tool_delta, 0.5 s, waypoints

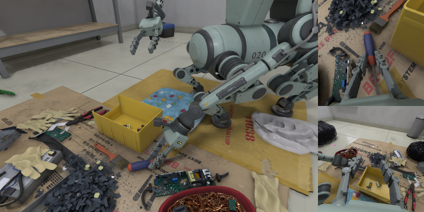R -66 158 620, -23 40 -89, -94 14 31, 60. L -39 501 398, -60 78 -17, -27 0 96, 23. Camera 530, -2 55 83, 100 3 0

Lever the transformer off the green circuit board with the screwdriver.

R508491516510493530500 L522500441491508508477
